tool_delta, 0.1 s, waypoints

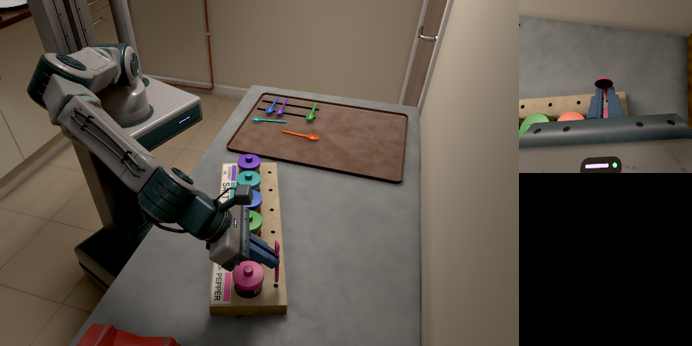R 16 564 451, 72 70 1, 1 0 -100, 6. Base. Camera 679, 0 63 77, 100 1 0

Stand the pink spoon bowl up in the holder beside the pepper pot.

R492499508500498500494 B500500500
